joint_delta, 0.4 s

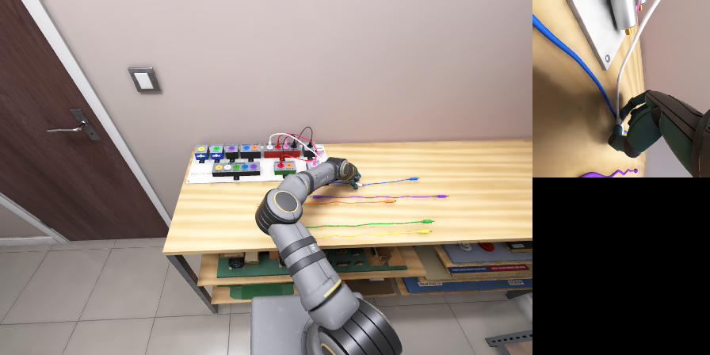R joints -34 78 -73 88 54 25 -23, 565 -230 3, -24 -56 -79, 92 -40 1, 2, tips 15 27 90, 17 47 91, 6 36 58. Torso joints 548. Base. Camera 19 156 645, 68 -3 -73, -4 -100 0

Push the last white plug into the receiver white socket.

R489457468505474536486498t501507497i500492496m500500497 B500500500
